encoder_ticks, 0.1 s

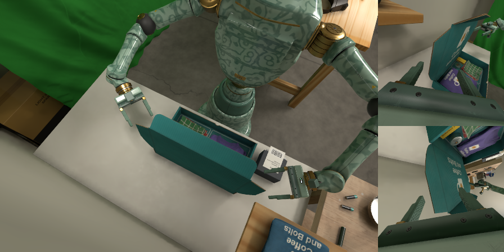R joints 56 54 -50 74 145 -60 -56, 606 -278 1040, 46 80 -37, -87 50 -1, 84. L joints 102 56 -130 74 5 51 51, 600 294 1037, 48 -81 -34, -86 -51 -1, 83. Torso joints 367. Base. Camera 856 67 1864, -35 -17 -92, -47 88 2
2683,2662,1478,2893,3698,1369,1406,84,3212,2683,573,2884,2105,2629,2633,83,367,0,0,2048

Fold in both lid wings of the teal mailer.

2683,2634,1481,2888,3681,1399,1395,84,3188,2670,610,2889,2106,2596,2641,83,368,0,0,2048
